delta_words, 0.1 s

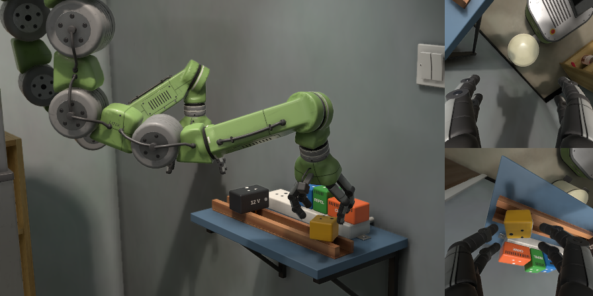R 205 524 1505, 17 93 33, -89 0 45, 69, tips 19 -42 147, 18 43 146, -18 43 146, -18 -42 146. L -84 552 1968, 0 100 0, -99 0 11, 126, tips 18 74 147, 18 -74 147, -18 -74 147, -18 74 147. Base. Camera 614, -1 25 97, 100 2 0

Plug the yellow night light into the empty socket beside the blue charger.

R down 22 tipaway 0 close 8t500505500i500495500m500495500r500505500 L right 0 tipaway 0 B500500500
